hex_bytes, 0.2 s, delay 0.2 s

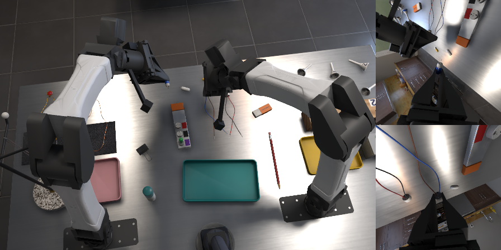R 59 860 465, -33 83 44, -94 -27 -21, 16. L -67 769 462, 63 69 35, -72 69 -5, 11. Camera 1751, 0 92 39, 100 0 0

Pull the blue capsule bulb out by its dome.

8347E78698EC7CA767D4897A7FE76D7578AF8F2E44
